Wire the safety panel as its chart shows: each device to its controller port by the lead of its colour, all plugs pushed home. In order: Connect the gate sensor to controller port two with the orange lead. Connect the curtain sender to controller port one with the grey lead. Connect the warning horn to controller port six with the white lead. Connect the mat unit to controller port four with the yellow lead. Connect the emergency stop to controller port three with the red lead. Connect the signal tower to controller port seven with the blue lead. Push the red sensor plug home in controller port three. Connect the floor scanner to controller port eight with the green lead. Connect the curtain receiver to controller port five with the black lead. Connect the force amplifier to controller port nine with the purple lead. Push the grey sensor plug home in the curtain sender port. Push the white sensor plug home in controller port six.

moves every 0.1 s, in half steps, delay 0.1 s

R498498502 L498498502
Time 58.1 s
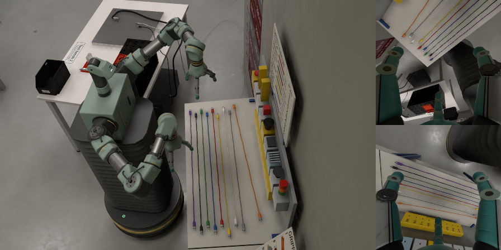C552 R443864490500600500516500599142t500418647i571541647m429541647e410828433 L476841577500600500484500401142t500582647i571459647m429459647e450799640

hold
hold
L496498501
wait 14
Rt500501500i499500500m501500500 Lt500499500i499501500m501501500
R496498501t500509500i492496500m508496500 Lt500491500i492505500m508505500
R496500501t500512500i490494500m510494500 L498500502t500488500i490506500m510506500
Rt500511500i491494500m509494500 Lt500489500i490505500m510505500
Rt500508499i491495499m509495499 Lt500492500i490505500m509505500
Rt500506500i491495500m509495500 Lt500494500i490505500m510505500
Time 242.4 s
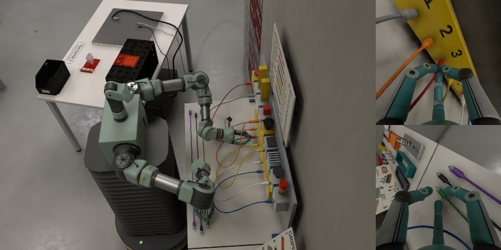C552 R472927439501567426499574567028t500478647i519511646m481511647e473847425 L536922550595532502532405501002t500509646i509495646m492496646e472861605

L512496502
L516498502
L522498504i490506494m510506494e500500500
L520498504i489507494m511506494e498508502
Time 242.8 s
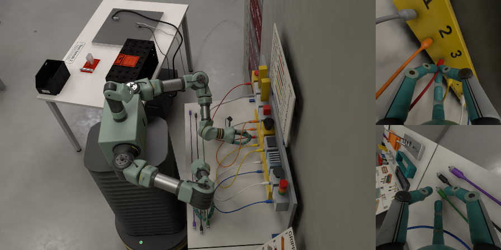C552 R472927439501567426499574567028t500478647i519511646m481511647e473847425 L537922550595533501533405501002t500508645i509494646m493495646e473861604

L518498504t500492496i488508493m512507493e496510504
Lt500491496i487509492m513508492e498506502
L516500504t500491495i486509491m514509491
L508500502
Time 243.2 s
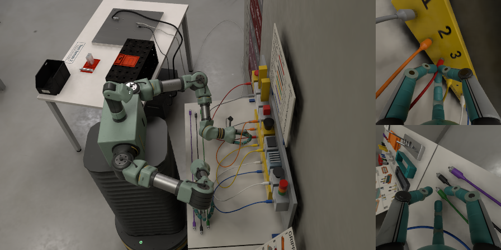C552 R472927439501567426499574567028t500478647i519511646m481511647e473847425 L537922550595533501533405501002t500507645i509494646m493495646e472863606

L500498502
L500498502t500490495
L500498502i485509490m515509490
hold
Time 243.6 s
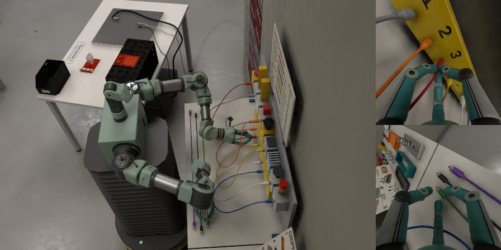C552 R472927439501567426499574567028t500478647i519511646m481511647e473847425 L537922550595532502532405501002t500508645i509494645m493495645e472864606

hold
Lt500491495i487508492m513507492
L500498502t500500499i496503497m503502497
L498496502t500510501i506497500m492496500
L496494502t500514501i510495501m489494501
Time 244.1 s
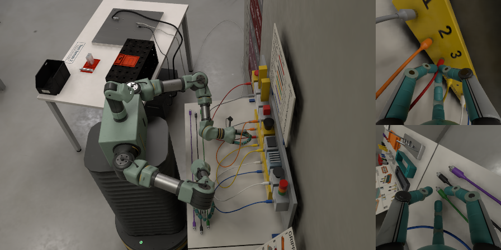C552 R472927439501567426499574567028t500478647i519511646m481511647e473847425 L537922550595533502533405501005t500510645i510494645m491495645e471864606

L490490500t500514502i511494502m488493502
L484484500t500507501i507496502m493496502
L476474496500498504500t500502500
L468464493500494508500
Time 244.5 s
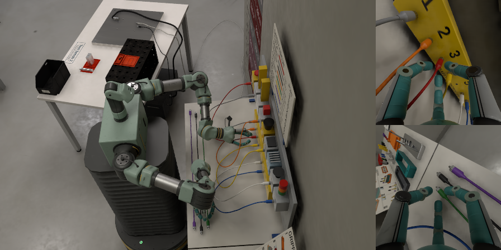C552 R472927439501567426499574567028t500478647i519511646m481511647e473847425 L535920550594533502533406501029t500523647i519489647m481489647e471863607

L454448487498488518500t500499500
L442436487496484524500e508466496
L432426487493480532500
L424424489493476534500
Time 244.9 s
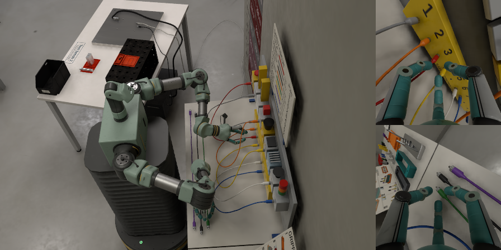C552 R472927439501567426499574567028t500478647i519511646m481511647e473847425 L526911548589545509545411507028t500522647i519489647m480489647e472858608

L412422490495476536500e516444478
L402420494495476536500e521414470
Re500504500 L400426506495474532500e519392468
L404440522495470528500
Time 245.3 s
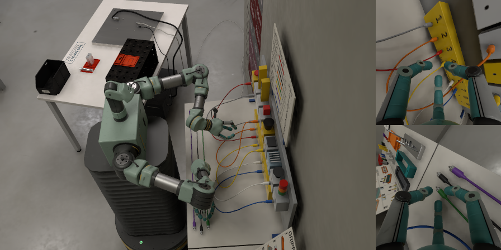C552 R472927439501567426499574567028t500478647i519511646m481511647e473847425 L509898547575563518561423517028t500522647i519489647m480489647e475844604

L415462548498464520500
L427486573500458512500
R498498502 L438506593502454506500
L444516603502452502500
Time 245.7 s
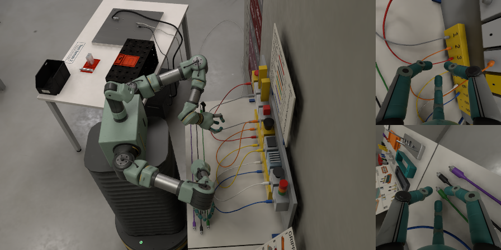C552 R472927439501567426499574567028t500478647i519511646m481511647e473847425 L496894558564570533562428532028t500522647i519489647m480489647e474828602

L448522609502452500500e485476530
L448524611502450500500e483488534
L448524611502450500500e481496542
L448522609502452500500e479498548
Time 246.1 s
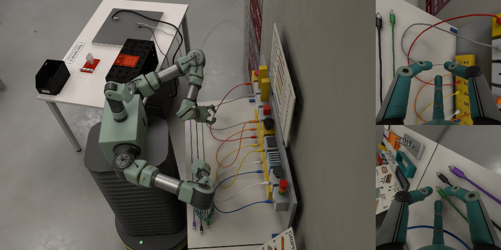C552 R472927439501567426499574567028t500478647i519511646m481511647e473847425 L486899578551569551550428548028t500522647i519489647m480489647e471823607

L448522609502452498500e477500556
L450522609502452498500e471508561
L450524609502452498500e465514569
L450524607502454500500
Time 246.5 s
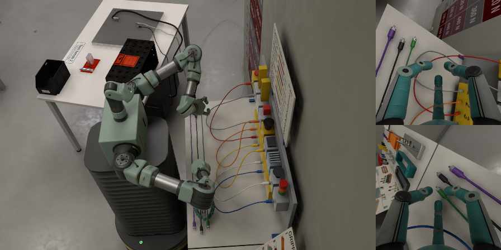C552 R472927439501567426499574567028t500478647i519511646m481511647e473847425 L477903598535568564533427560028t500522647i519489647m480489647e466824618

L452524603502454500500
L454528593502454500500
L465540565502458498500e473546549
L477556534502462498500e496562522
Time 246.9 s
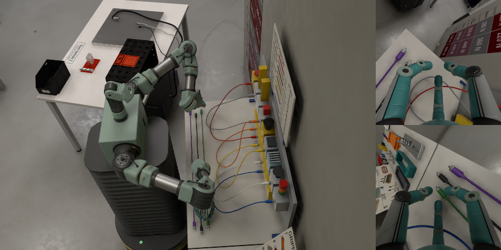C552 R472927439501567426499574567028t500478647i519511646m481511647e473847425 L469909615516568572515427566028t500522647i519489647m480489647e459828630

L492574494502466500500e526574481
L503584468502470500500e545576447
L507576456502478500500
L505558464500484498500
